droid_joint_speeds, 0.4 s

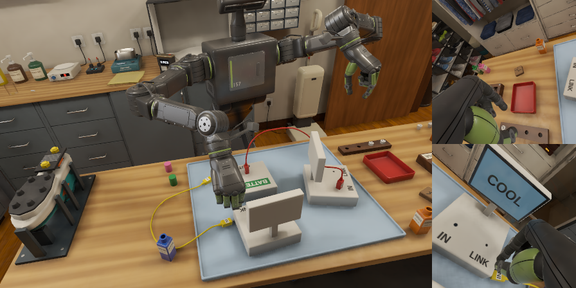R joints 92 48 -91 82 -113 62 -134, 616 -267 81, 0 2 -100, 100 -8 0, 0, tips 15 42 124, 17 52 125, 6 44 73, -10 41 65, -21 39 59. L joints 111 42 -83 105 74 -103 80, 487 203 240, 0 0 -100, -93 -38 0, 17, tips 15 -25 124, 15 -69 125, 6 -43 74, -10 -40 66, -22 -39 59. Torso joints 347. Base. Camera 1064 -431 612, -79 22 -57, 33 94 -9

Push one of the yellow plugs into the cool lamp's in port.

[0.00, 0.00, 0.00, 0.00, 0.00, 0.00, 0.00, 0.89, -0.006, -0.082, 0.016, -0.010, 0.080, 0.016, 0.000, 0.000, 0.007, 0.000, 0.000, 0.005, -0.001, 0.000, 0.004, 0.00, 0.00, 0.00, 0.00, 0.00, 0.00, 0.00, 0.83, 0.000, 0.000, 0.000, 0.000, 0.000, 0.000, 0.000, 0.000, 0.000, 0.000, 0.000, 0.000, 0.000, 0.000, 0.000, 0.000, 0.000, 0.000, 0.000]
